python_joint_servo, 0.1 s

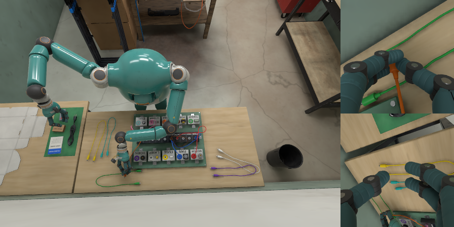R joints 94 143 -69 130 115 -70 -150, 310 -467 1056, 33 0 -94, -90 31 -32, 19, tips 0 -19 146, 12 18 147, -12 18 147. L joints 83 7 -63 81 6 -88 136, 593 -130 877, 81 -2 -58, -34 -83 -44, 0, tips 0 6 143, 12 0 145, -12 -16 147. Torso joints 433. Base. Camera 643 164 1951, -38 1 -93, 4 100 -1
right.servo_j([1.646, 2.499, -1.199, 2.268, 2.002, -1.214, -2.616])
right.gripper.move(0.019)
right.move_thumb(0.000, -0.019, 0.146)
right.move_index(0.012, 0.018, 0.147)
right.move_middle(-0.012, 0.018, 0.147)
left.servo_j([1.454, 0.130, -1.092, 1.416, 0.101, -1.539, 2.375])
left.gripper.move(0.000)
left.move_thumb(0.000, 0.006, 0.143)
left.move_index(0.012, 0.000, 0.145)
left.move_middle(-0.012, -0.016, 0.147)
torso.move(0.433)
base.move(0.000, 0.000, 0.000)

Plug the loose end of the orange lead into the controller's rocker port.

right.move_middle(-0.012, 0.017, 0.147)
left.servo_j([1.467, 0.139, -1.066, 1.449, 0.119, -1.572, 2.354])
left.move_thumb(0.000, 0.001, 0.141)
left.move_index(0.012, 0.004, 0.142)
left.move_middle(-0.012, -0.007, 0.143)
